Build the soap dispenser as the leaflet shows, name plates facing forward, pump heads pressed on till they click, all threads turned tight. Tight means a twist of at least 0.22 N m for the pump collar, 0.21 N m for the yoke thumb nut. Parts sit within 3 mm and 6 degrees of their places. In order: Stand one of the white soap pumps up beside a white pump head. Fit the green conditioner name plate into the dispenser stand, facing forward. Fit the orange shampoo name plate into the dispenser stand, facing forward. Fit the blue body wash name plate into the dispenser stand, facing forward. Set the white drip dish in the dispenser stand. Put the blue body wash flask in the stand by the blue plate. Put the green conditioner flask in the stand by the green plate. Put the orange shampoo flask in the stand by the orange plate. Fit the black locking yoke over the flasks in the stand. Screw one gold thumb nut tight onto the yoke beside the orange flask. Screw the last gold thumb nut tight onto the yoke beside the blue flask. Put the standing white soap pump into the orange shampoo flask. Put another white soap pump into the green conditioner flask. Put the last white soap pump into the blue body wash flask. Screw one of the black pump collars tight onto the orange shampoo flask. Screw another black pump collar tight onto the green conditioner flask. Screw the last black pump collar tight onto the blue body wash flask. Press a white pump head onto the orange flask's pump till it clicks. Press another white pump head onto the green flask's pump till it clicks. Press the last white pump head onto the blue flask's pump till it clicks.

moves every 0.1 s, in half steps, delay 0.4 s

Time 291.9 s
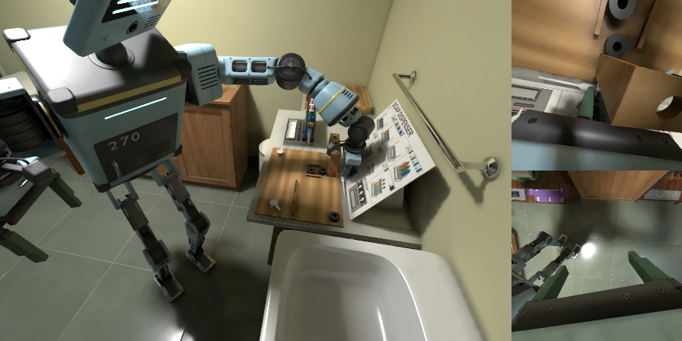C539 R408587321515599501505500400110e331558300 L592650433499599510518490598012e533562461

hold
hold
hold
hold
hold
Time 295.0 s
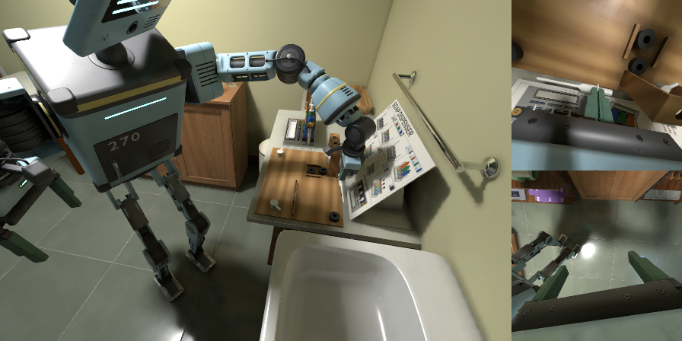C539 R408587321515599501505500400110e331558300 L580642416498599510512490599001e532552457

L448510503499472501500e499490527
L456514502499480501500e503504520
L472516503501490501500
L486510503
L493506502500500500500
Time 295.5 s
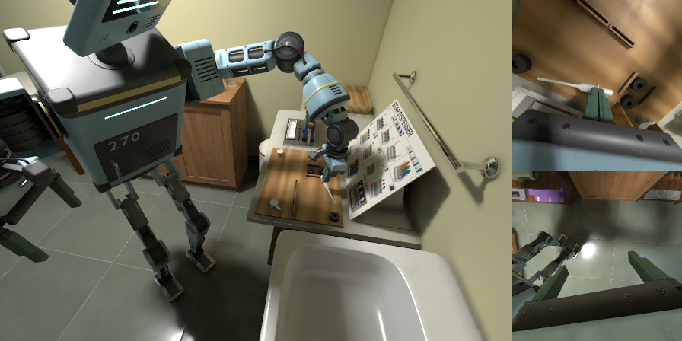C539 R408587321515599501505500400110e331558300 L565644416495600508482491598001e531546463

hold
hold
hold
hold
hold
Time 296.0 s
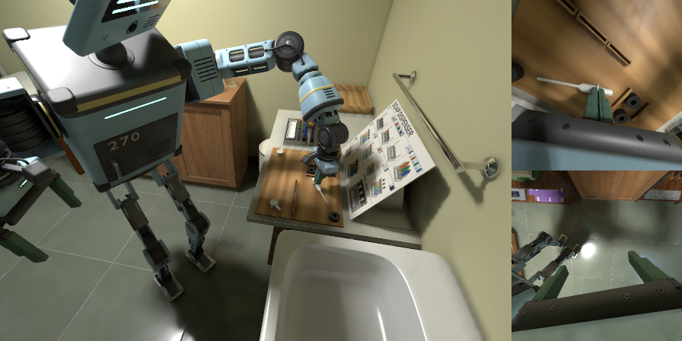C539 R408587321515599501505500400110e331558300 L561646417495600508478491597001e531546464

hold
L501504499
L500508497
L499510499
L500510500
L500510500
L500508500
L500506500
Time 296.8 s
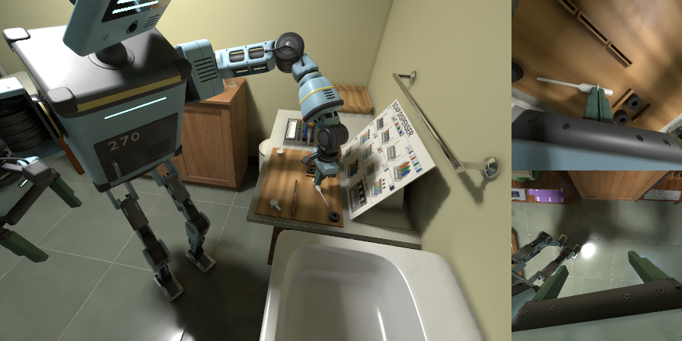C539 R408587321515599501505500400110e331558300 L561648416495600508478491597001e531547463

hold
hold
L500504500500500500511
hold
hold
L500504500
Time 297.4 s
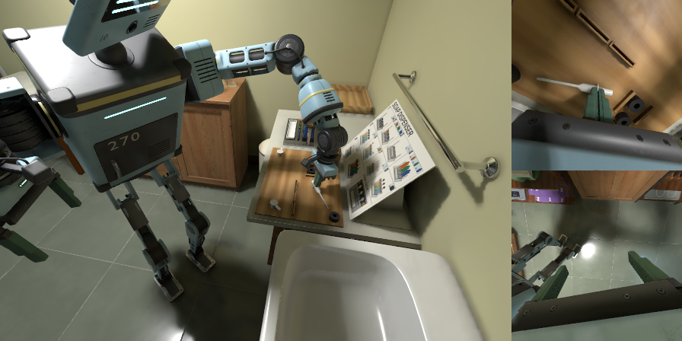C539 R408587321515599501505500400110e331558300 L561649416495600508478491597001e532548462

hold
L500500500
L501496499
L501478499497502500500
L500460500496506499503
L500456506491520497500
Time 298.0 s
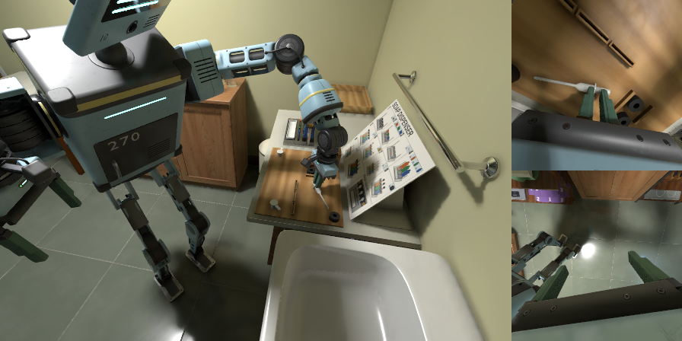C539 R408587321515599501505500400110e331558300 L561649417495600508478491597012e532548463

L500462508483534495500
L499476510476550491500
L496488513470562488505
L496496516470566485500
L498498514471564481503
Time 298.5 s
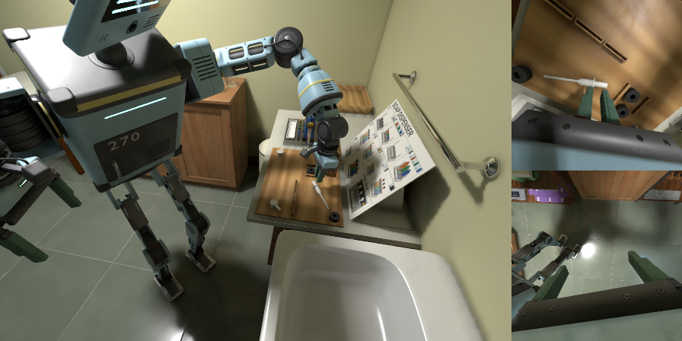C539 R408587321515599501505500400110e330558300 L561640417498600501492499600015e531543471

L498498514473564477500
L496496516471564472503
L496496516472564468500
L496496516475562465500
L498496514478558462500
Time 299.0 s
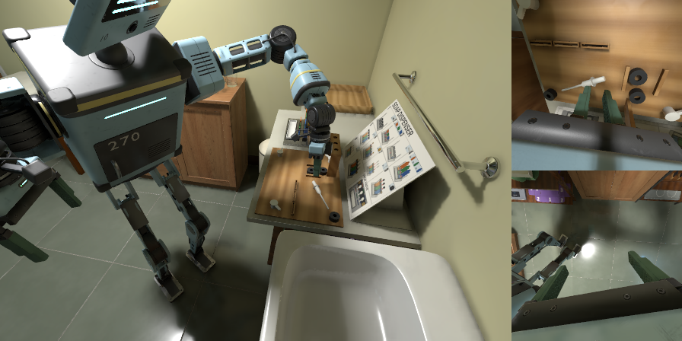C539 R408587321515599501505500400110e330558300 L560639421507596473551520584023e527548495

L498498514478554459504
L497506511482542466500
L499514510487530476500
L499522504493518487500
L499526501
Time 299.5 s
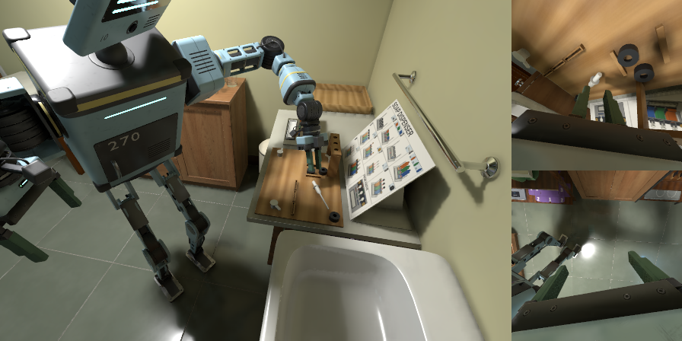C539 R408587321515599501505500400110e330558300 L559638425514583446592508537030e517561516

L500520500500502500500
L500510500
L500504500500500500500
hold
hold
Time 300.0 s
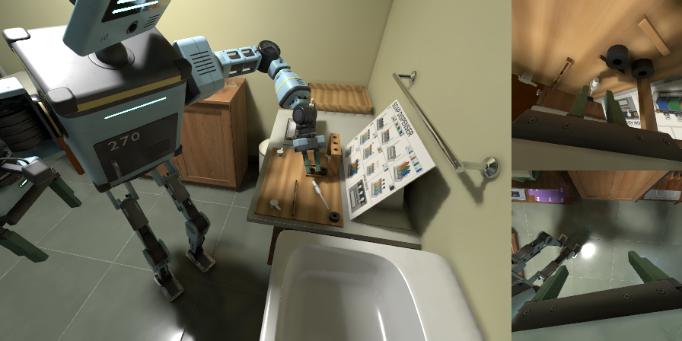C539 R408587321515599501505500400110e331558300 L559643426515578439597499522030e516563517

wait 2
L500504497
L500510492
L501522479503498500500
L502532472
L502534472
L502530477
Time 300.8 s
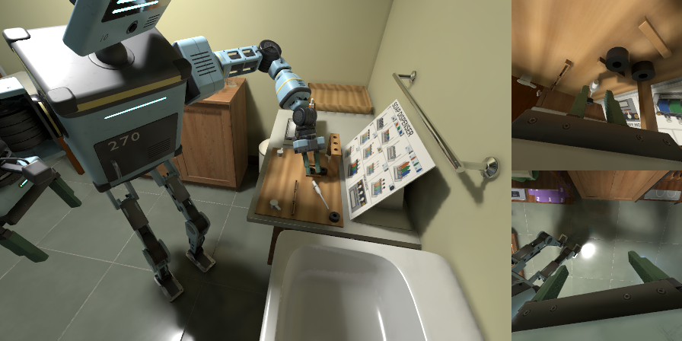C539 R408587321515599501505500400110e331558300 L559645426515578439597499522030e518562515

L502518486
L501508493
hold
hold
L500500500500500500478
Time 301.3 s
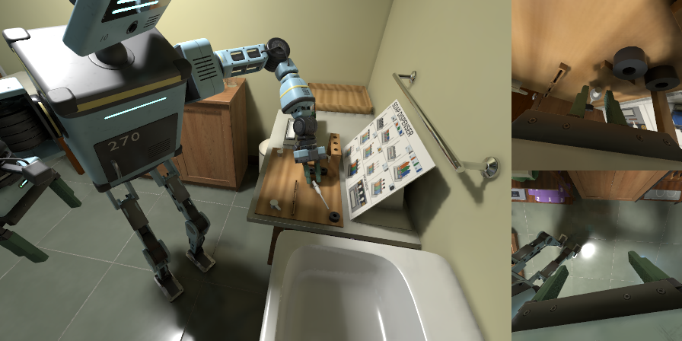C539 R408587321515599501505500400110e331558300 L560652419515578440597499523030e525559503

hold
hold
hold
hold
hold
